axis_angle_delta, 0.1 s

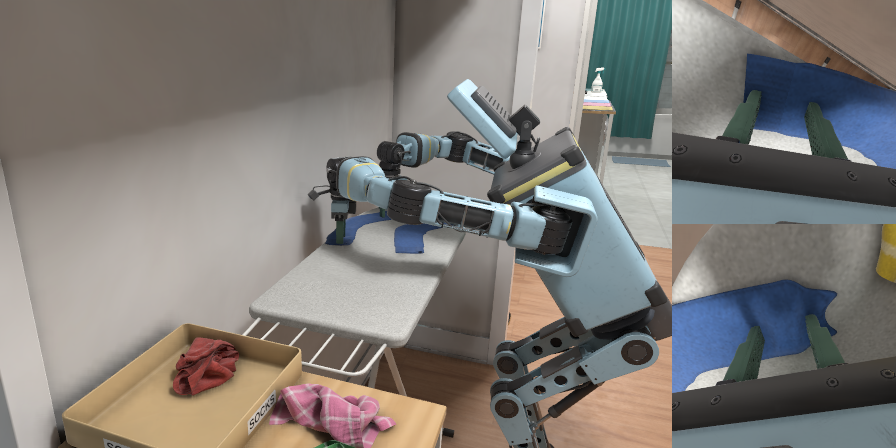R 562 -162 894, -1 1 -100, -70 -72 0, 46. L 648 111 894, 1 0 -100, 20 -98 0, 49. Base. Camera 169 1583 1466, 30 -90 -33, -95 -32 -1

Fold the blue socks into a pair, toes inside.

right position: 0.2 0.2 -0.4; rotation: -1.00 0.00 0.00 0.5; gripper: 3.9
left position: 0.0 -0.2 -0.3; rotation: -0.71 0.71 0.00 0.7; gripper: 3.9
base: 0.0 0.0 0.0
